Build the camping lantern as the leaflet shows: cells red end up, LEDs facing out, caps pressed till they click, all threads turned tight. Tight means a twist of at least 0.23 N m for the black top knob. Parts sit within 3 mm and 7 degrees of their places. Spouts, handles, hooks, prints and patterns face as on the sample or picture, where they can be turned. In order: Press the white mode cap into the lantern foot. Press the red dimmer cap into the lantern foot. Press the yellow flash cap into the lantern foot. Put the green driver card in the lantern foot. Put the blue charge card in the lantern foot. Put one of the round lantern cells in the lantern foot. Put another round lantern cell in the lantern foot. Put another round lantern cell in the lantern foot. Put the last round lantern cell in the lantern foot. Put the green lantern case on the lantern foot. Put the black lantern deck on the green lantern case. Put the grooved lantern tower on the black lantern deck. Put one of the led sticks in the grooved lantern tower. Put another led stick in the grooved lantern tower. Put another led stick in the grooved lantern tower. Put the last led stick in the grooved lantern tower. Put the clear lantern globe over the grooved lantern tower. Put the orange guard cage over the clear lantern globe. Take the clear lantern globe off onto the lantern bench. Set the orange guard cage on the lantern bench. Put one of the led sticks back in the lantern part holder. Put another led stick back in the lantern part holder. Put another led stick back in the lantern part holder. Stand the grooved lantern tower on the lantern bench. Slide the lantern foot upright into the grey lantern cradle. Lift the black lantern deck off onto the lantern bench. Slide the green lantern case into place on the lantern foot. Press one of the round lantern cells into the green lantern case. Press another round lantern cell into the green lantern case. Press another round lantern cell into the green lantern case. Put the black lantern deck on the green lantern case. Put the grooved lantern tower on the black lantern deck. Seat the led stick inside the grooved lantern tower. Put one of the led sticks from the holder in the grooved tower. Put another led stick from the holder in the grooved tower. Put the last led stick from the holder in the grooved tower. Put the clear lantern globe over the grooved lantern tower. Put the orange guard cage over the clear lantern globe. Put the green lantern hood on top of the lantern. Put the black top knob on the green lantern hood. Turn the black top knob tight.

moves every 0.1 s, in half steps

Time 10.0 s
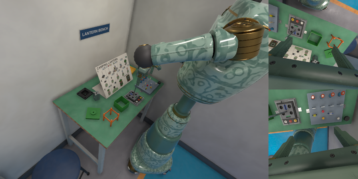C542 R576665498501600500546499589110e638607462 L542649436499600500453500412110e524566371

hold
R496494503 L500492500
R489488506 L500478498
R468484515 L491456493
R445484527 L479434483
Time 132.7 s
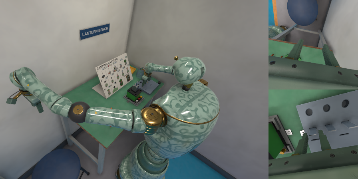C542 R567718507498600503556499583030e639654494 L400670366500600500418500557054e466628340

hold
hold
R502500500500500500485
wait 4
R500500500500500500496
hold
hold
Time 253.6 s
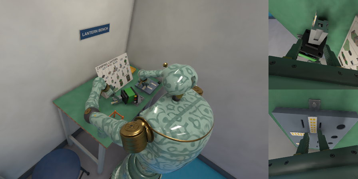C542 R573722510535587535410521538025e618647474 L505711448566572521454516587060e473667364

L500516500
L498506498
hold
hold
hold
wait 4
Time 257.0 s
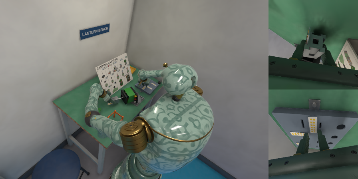C542 R573722510535587535410521538025e618647474 L499724444565573522453516587042e475672361

L469502483
L469500481
L469500481
L471500480
L471498482
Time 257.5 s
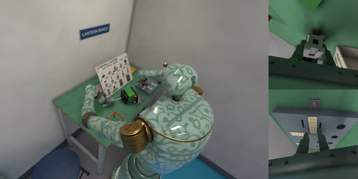C542 R573722510535587535410521538025e618647474 L491724439565573522453517587042e472671358

L477482485
L486464490
L493450495
L501444496499502504500
L515450490491510520500
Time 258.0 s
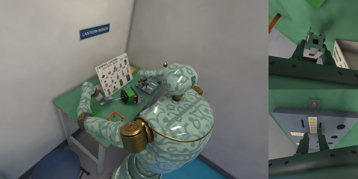C542 R573722510535587535410521538025e618647474 L487716437565573522452516586042e467668354

L526460484485520537500
L533474479481526549500
L535484476481528558500e496444541
L533492479481530562500
L533494479483530563500
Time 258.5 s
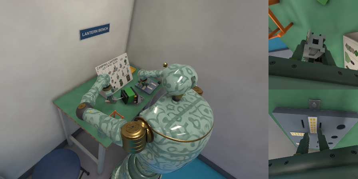C542 R573722510535587535410521538025e618647474 L495708432525597498467511594042e465655362

L533496481487530563500
L532498483490530564500
L532500483492528564500
L532502485496528563500
L532504487500530565500
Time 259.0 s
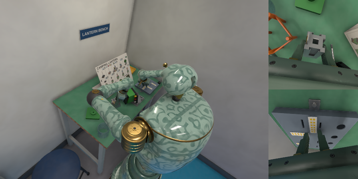C542 R573722510535587535410521538025e618647474 L503708428470595491486505599042e476644378

L535508489502530564500
L533518491505526560500
L533528493506524554500e594510546
L523534494506518538500e573528527
L514538496503510522500
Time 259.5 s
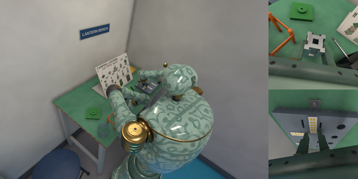C542 R573722510535587535410521538025e618647474 L512714425424564508510500599042e499643391

L506530497502504510500
L504516497
L502506500
hold
hold
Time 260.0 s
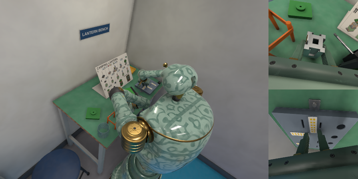C542 R573722510535587535410521538025e618647474 L513719425420559511513499599042e503647392

hold
L500502498
L500506498502500498500e491518493
L500510498e488526490
L500510498e493522491
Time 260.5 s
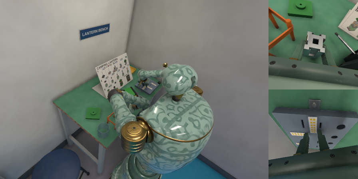C542 R573722510535587535410521538025e618647474 L512721425420560511513499599042e501650390

Le497512494
hold
hold
hold
L500502500502500500516
hold
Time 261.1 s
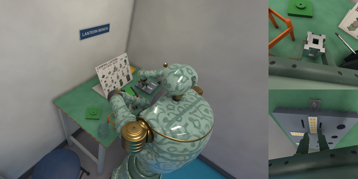C542 R573722510535587535410521538025e618647474 L512721425420559512513498599051e501652390

hold
hold
L502498498
hold
hold
R500486500 L500486500
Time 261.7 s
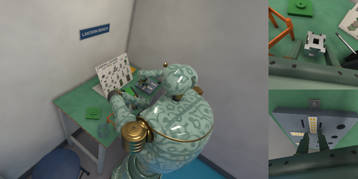C542 R573722510535587535410521538025e618647474 L512721425420559512513498599058e501652390

R500468500 L500468500
R500444498 L502442500
R499430496 L500422498500500498500
R490432489500504500500 L488414490499500494500
R477446479500508500500 L472416478496500490500e447426484
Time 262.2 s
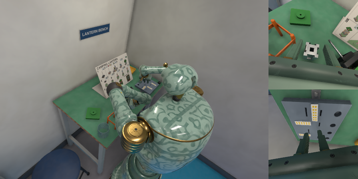C542 R572710510535587535410520538025e620640475 L512708425421560512514498599058e497636391

R451460459500514502500 L452428463496500484500e417444462
R432470442502518502500 L436442451497498478500e396460439
R421478433502522502500 L427456445496498474500e386478418
R416482430502524502500 L424462441496498472500e385494400
R418490430503524504500 L424468439496498472500e393508387
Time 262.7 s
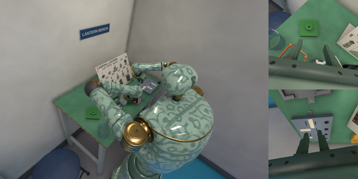C542 R556701497538587531417518553025e602635474 L497691413434574510514498599058e469627373

R417492432503524504500 L422472437496500474500e406516373
R417494432501524504500 L422476437496500474500e423522366
R415494432503524504500 L422478437496498474500e438524364
R415498432503522504500 L422480437494500477500e455524367
R413500435503522504500 L422480437495500479500
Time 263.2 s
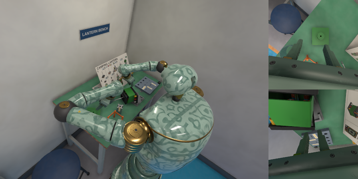C542 R530699476542588523432514572025e577632464 L474684395457590507513499599058e449633337

R413502435503524504500 L422480439497500478500
R415504432503524504500 L422482437497498478500
R422508429503522504500 L422482437497500478500
R436510425505520503500 L422482439497500480500
R465512431503516504500 L424484439497500482500
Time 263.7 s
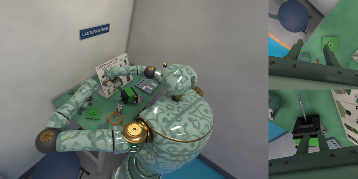C542 R508701457544588516449510585025e554636444 L451679379476597503513500599058e448634307

R491516445502510502500 L422482439497500482500
R502534471 L422482439498500484500
R502552490 L420484440498500486500
R502556498 L418486440498500486500
R500550500 L420486440498500488500
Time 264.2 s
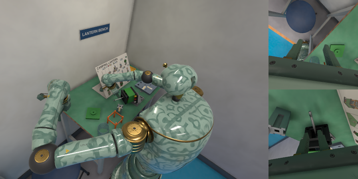C542 R507711449544588515453509588025e552642439 L429675362492600501513500599058e452633292

R500534500 L420486438498500490500
R500518500 L420484438499500492500
R500506500 L422486443499500494500
L430488450
L450492463
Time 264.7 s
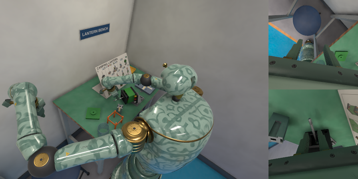C542 R506717450544588515452509587025e551646437 L408671346500600500512500599058e452632291

L470494478
L486496490
hold
hold
hold
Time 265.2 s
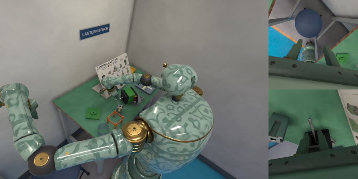C542 R507717450544589515452509587025e551646437 L403671343499600500512500599058e452632291

hold
hold
L502498502
hold
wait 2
R504506501498500502500
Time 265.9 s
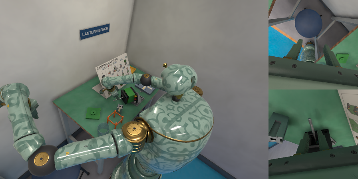C542 R507717450544589515452509588025e551646437 L404670343499600500512500599058e452632291

R508512501
R510516502498500502500
R510518502501500504500
R509516503
R509514503498502502500
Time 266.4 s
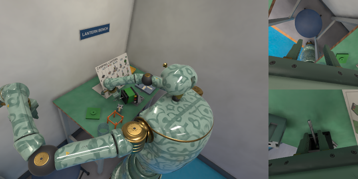C542 R509721450542590514452508587025e554648440 L404670343499600500512500599058e452632291

hold
hold
hold
R500498500500500500476
hold
hold
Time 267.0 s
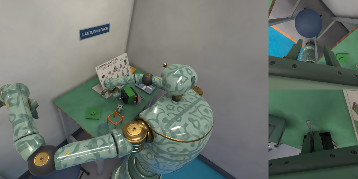C542 R509722451541590513453509588007e555648441 L404670343499600500512500599058e452632291

hold
hold
hold
R502494500499500504500
R502488502497500509500e514480526
R505480503494502513500
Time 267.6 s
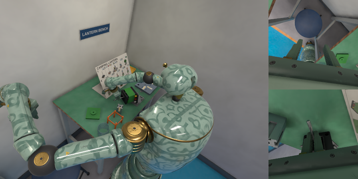C542 R509720451537592512452508587007e556646444 L404670343499600500512500599058e452632291

R507472505491502518500
R509466509487502522500
R514462510484504525500
R516460510484504525500
R518460511484504525500
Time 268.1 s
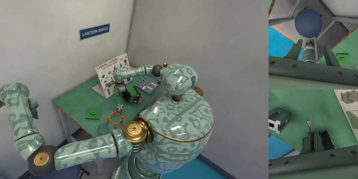C542 R512711453514599499452507588007e572639461 L404670343499600500512500599058e452632291

R518462513484502525500
R520464513483502523500
R523466515483504523500
R524466514484504525500
R526468514484502525500
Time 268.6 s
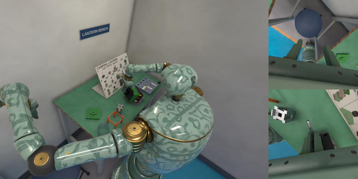C542 R517701457487598484452508587007e594639471 L404670343499600500512500599058e452632291

R527470516484502525500
R529472516486504524500
R531474517486504524500
R531476517483502523500
R533478519483502523500
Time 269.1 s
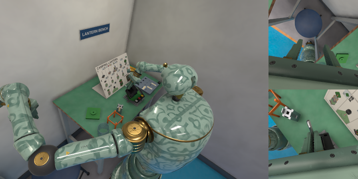C542 R525694462462588471452508587007e616643474 L404670343499600500512500599058e452632291

R533482519484504525500
R535484519484504525500
R535486519485502523500
R535486519485502523500
R537484519485504523500
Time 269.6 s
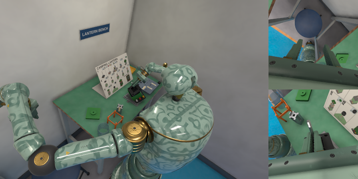C542 R535691468440570461452508587007e636648471 L404670343499600500512500599058e452632291

R539482518488504524500
R541478514490502528500
R540476512490500528500e554494480
R540480510492498526500
R536486509494494525500
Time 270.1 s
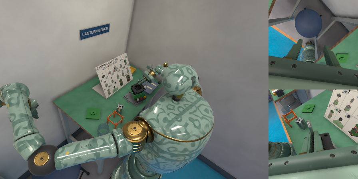C542 R544686471425550456451503587007e651648466 L404670343499600500512500599058e452632291

R528494508493488523500
R515498506493480519500
R503498504492476515500e466544503
R492498501494474511500
R483500497497472507500
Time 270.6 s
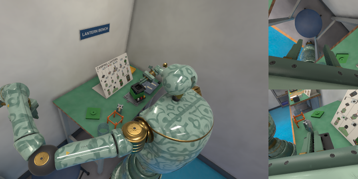C542 R547686473430534438434500575007e646657465 L404670343499600500512500599058e452632291

R476500491500470502500
R474502490500470500500
R476504490500474502500
R483506493500482502500
R489504496500488500500
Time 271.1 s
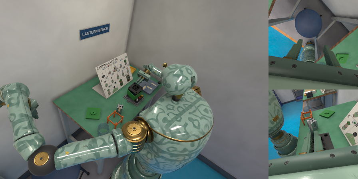C542 R542688471446534423418500558007e628667466 L404670343499600500512500599058e452632291

R495500497
hold
hold
hold
R500498500498494502500e478520489
R502502502497490505500e459536482
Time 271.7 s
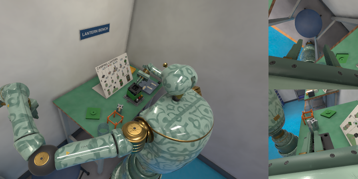C542 R541688470448533421417500555007e623669465 L404670343499600500512500599058e452632291

R502508500
R502510498498496502500e484514490
R502512498
R500512498
R500512498
